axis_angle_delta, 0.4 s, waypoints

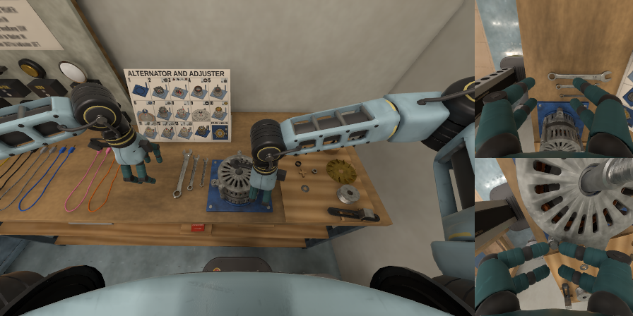R 339 -77 108, -3 -9 -100, 95 -31 0, 10, tips 19 -13 109, 19 14 109, -19 13 109, -19 -13 109. L 379 260 164, 1 0 -100, 100 0 1, 55, tips 19 35 132, 19 -36 131, -19 -35 131, -19 35 131. Base. Head 0 54. Camera 126 1 577, 58 0 -81, 0 -100 0

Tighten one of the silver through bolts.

right position: 0.1 0.0 0.0; rotation: -0.03 0.04 1.00 1.5; gripper: 0.2; thumb: 0.0 0.3 -0.1; index: 0.0 -0.4 0.0; middle: 0.0 -0.8 0.0; ring: 0.0 0.8 0.0
left position: 0.0 0.0 0.0; gripper: 5.5; thumb: 0.0 0.1 0.0; index: 0.0 0.0 0.0; middle: 0.0 0.0 0.0; ring: 0.0 0.0 0.0
base: 0.0 0.0 0.0
head: -0.1 0.0
